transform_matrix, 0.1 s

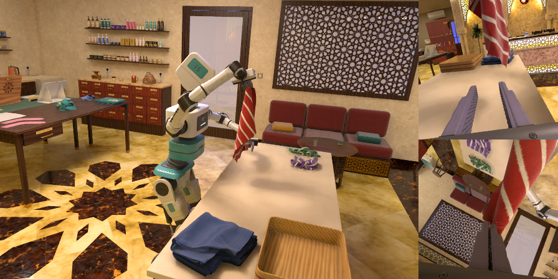R 452 -55 641, 13 91 -40, -94 -1 -34, 2. L 430 190 163, 18 -98 -10, -98 -18 0, 40. Base. Camera 805 -1822 857, -30 90 -30, 94 33 5
right matrix: 0.314 -0.940 0.134 0.452 -0.425 -0.013 0.905 -0.055 -0.849 -0.341 -0.404 0.641; gripper: 0.002
left matrix: 0.018 -0.983 0.181 0.430 -0.094 -0.182 -0.979 0.190 0.995 0.001 -0.095 0.163; gripper: 0.040
base: 0.000 0.000 0.000

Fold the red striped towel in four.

right matrix: 0.316 -0.939 0.137 0.452 -0.421 -0.009 0.907 -0.054 -0.850 -0.344 -0.398 0.645
left matrix: 0.019 -0.983 0.184 0.430 -0.089 -0.185 -0.979 0.188 0.996 0.002 -0.091 0.161
